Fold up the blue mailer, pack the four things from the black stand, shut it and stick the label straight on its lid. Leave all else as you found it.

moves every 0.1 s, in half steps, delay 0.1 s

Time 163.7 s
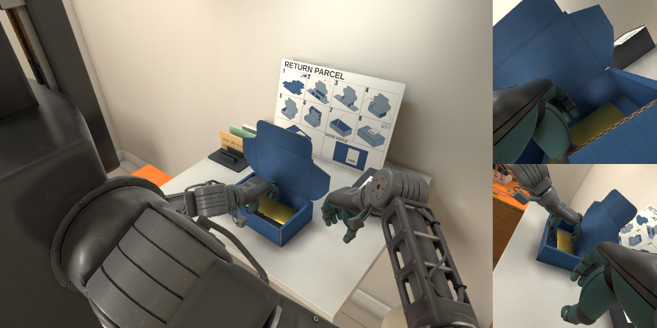C535 R542647386498600505456494590041t515519624i521575626m504575626r487575622e545606275 L504666433530590531437543435048t515488623i521425626m504425625r487424622e383642404

L476438523496500503500t500494500e491490528
L452464546493500507500t500494500i500503500m500503500r500503500e469484537
L430478569490502512500t500495500i500503500e447476549
L418476581486502513500i500503500m500501500r500504500e436468557
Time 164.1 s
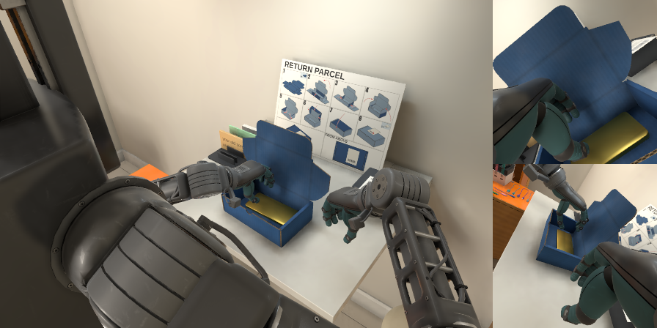C535 R543647386498600505456494590041t515519624i521575626m504575626r487575622e545606275 L500655437528592528436539434040t515482624i521426626m504427625r487426622e381641409

L415474586486502513500t500497500i500503500m500503500e432460560
L413474586486502513500t500496500i500503500m500501500r500504500
L413474586487504515500t501489498i500507499m500504500
L415476586487504515500t500496500i500504500m500505500r500504500
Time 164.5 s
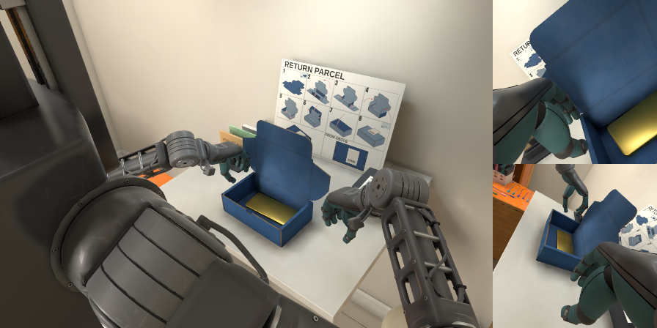C535 R542647386497600505456494590041t515519624i521575626m504575626r487575622e545606275 L482650453520596519432527432033t515477624i521430626m504430625r487430622e367633421

L423476586488502513500t500499500i500501500m499500500
L436480588488502513500t500496499i500503499m500501499
L461486591488500511500t500499500i500501500m500502500r500501500
L489492598490500510500t500495499i500504499m500503500
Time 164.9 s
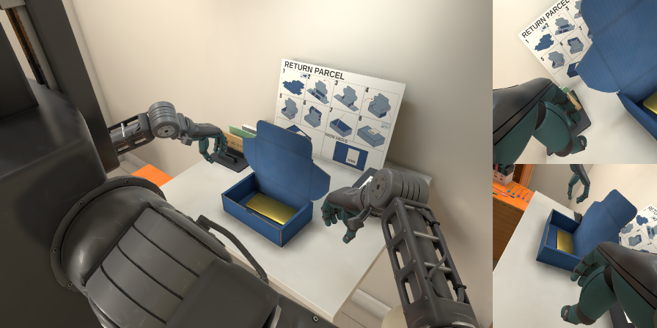C535 R542647386497600505456494590041t515519624i521575626m504575626r487575622e545606275 L466645471511599510428515432024t515472624i521434625m504432625r487434622e356622430

L522498602491498508500t501489497i500507498m500504499
L545504603493498507500t499503501i500499501m500499501
L561508604493498507500t500498500i500501500m500501500
L563510602495496507500t499507502i500495501m500499501
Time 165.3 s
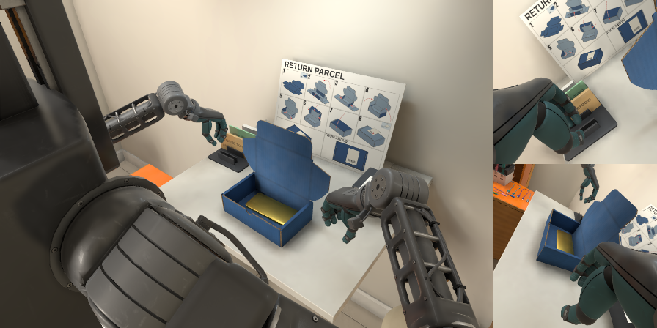C535 R542647386498600505456494590041t515519624i521575626m504575626r487575622e545606275 L468645491505600503428506431012t516464622i521440624m504435624r487434622e366618439

L556508587497496505500m500501500
L541508565499498504500i500497501
L521504537
L509504513
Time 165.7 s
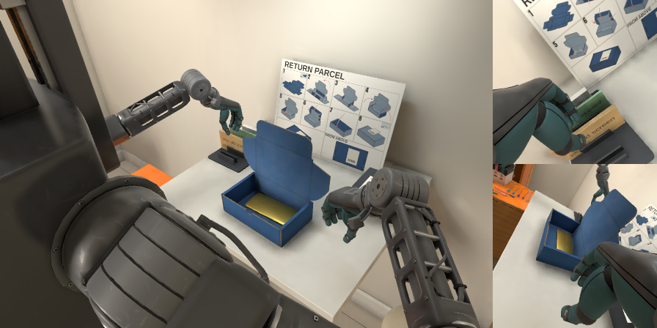C535 R542647386498600505456494590041t515519624i521575626m504575626r487575622e545606275 L479646509501600500429500429021t515471624i521435625m504435625r487434622e385615445

L500502502
hold
L500504500
L500522502
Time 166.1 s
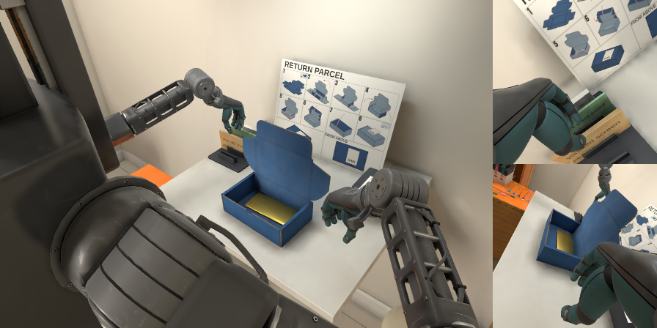C535 R542647386498600505456494590041t515519624i521575626m504575626r487575622e545606275 L480646510500600500429500429021t515471624i521435626m504435625r487434622e387614445

L500542502
L500552500
L500546498t500496500i500505500m500505500r500505500
L500526498
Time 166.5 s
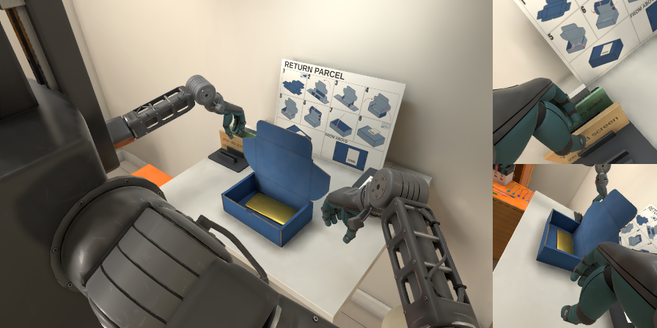C535 R542647386498600505456494590041t515519624i521575626m504575626r487575622e545606275 L480653511500600500429500429021t515471624i521435626m504435625r487434622e388616444

L500510500t500496500i500506500m500505500r500505500
Lt500496500i500506500m500505500r500505500
Li500506500m500505500r500505500
Lt500497500i500506500m500505500r500506500
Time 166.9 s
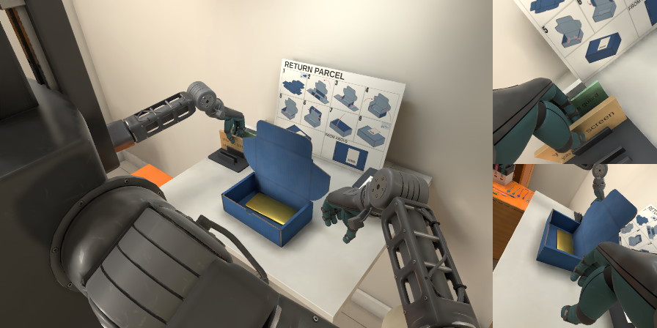C535 R542647386498600505456494590041t515519624i521575626m504575626r487575622e545606275 L480657511500600500429500429010t515467624i521441626m504441625r487440622e388617443

Lt500496500i500507499m500505500r500506500
Lt500499500i500502499m500503500r500506500
Lt501492498i500505498m500501499r500505500
Lt502483494i499509496m500502498
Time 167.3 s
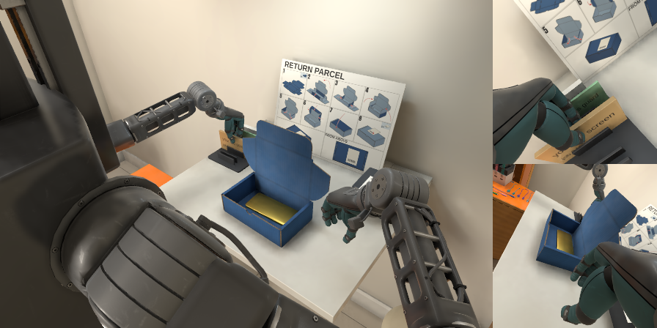C535 R542647386498600505456494590041t515519624i521575626m504575626r487575622e545606275 L480657511500600500429500429005t515466625i521446626m504446626r487448622e388617443

Lt502477491i499512495m500504497r501504498
Lr501505498
L500494500i499513495m501505498
L500472500
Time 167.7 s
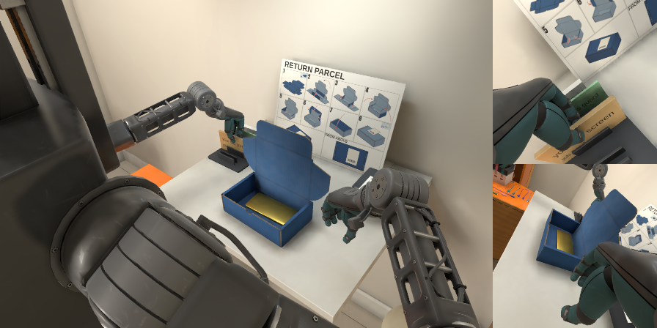C535 R542647386498600505456494590041t515519624i521575626m504575626r487575622e545606275 L480657511500600500429500429003t515464624i521446626m504447625r487449622e388617443

L500446500
L498432498r501506497
L492432489500500498500
L470448463505500493500e443498499
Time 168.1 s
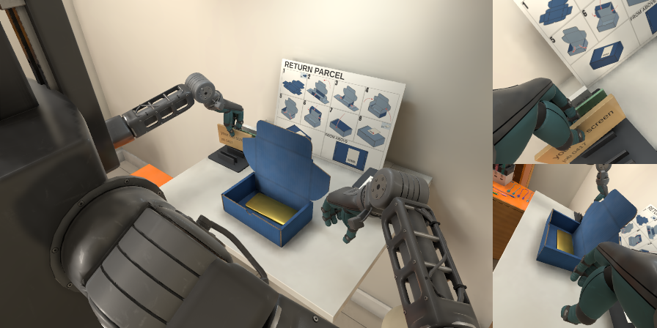C535 R542647386498600505456494590041t515519624i521575626m504575626r487575622e545606275 L480648511500600501429501429003t516464624i521446626m505447625r487450622e387615445

L446466435510502490500t501479492i499515494r501503499
L428478412514502487500
L424482403513502485500
L434484401513502483500
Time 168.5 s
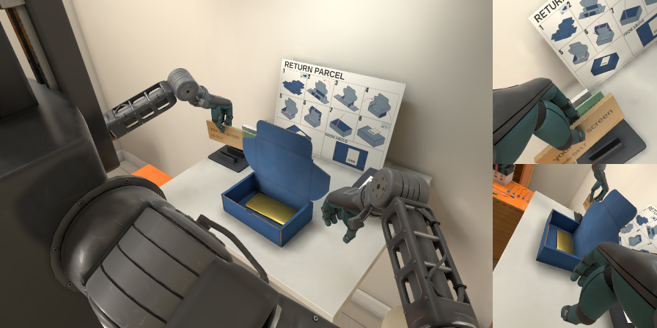C535 R542647386497600505456494590041t515519624i521575626m504575626r487575622e545606275 L471639499507600507429510430003t516464624i521446626m505447625r487450622e370616442

L448486402513504485500
L477490403513504485500
L508494407512502487500
L545498410508500490500
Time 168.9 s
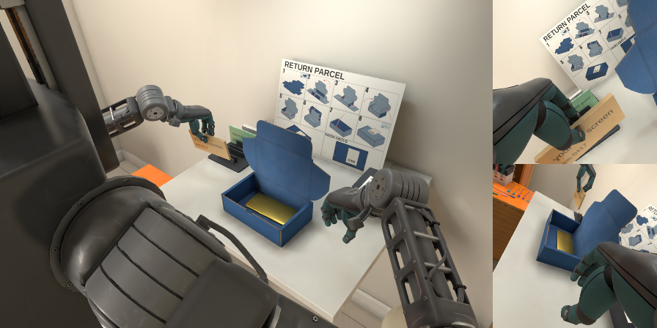C535 R542647386497600505456494590041t515519624i521575626m504575626r487575622e545606275 L461636480518597517429525434003t516464624i521446626m505447625r487450622e349616432

L572500410508500490500
L587500412508500490500t500479491i499514494
L590502411507500493500
L591502413507502493500
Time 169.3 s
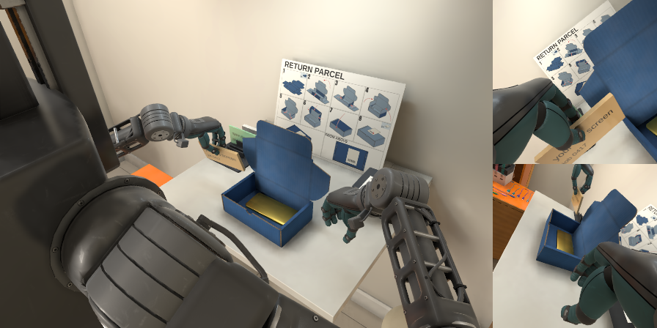C535 R542647386498600505456494590041t515519624i521575626m504575626r487575622e545606275 L473636462525594523431534436003t516464624i521446626m505447625r487450622e358627425

L589502415509502492500
L574502428507500493500
L556502442505500493500
L531502469
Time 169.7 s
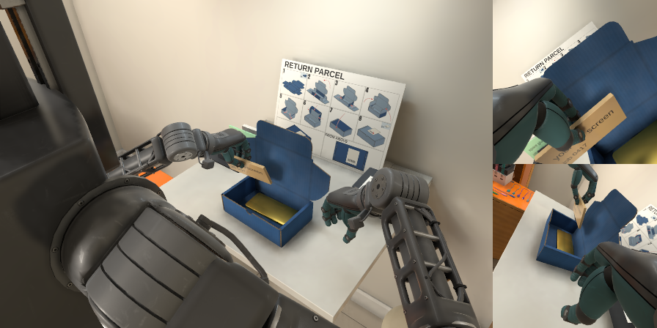C535 R542647386498600505456494590041t515519624i521575626m504575626r487575622e545606275 L491637445530591528433540438003t516464624i522446626m505447625r487450622e375637417

hold
Lt499479492m499503498r501505498
hold
hold
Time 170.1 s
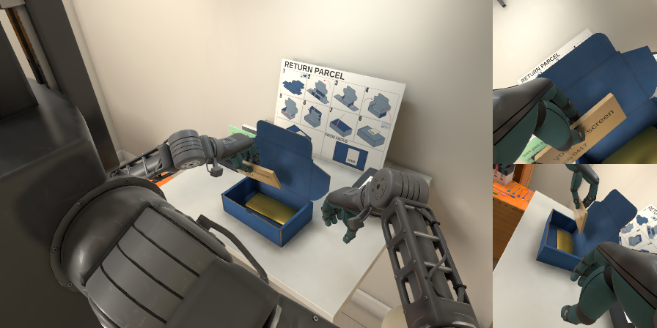C535 R542647386498600505456494590041t515519624i521575626m504575626r487575622e545606275 L495637441531591529434542438003t516464624i522446626m505447625r487450622e379638414

hold
L522502479e524504495
L543510461502500500500e542510486
L550528455507500493500e533514473
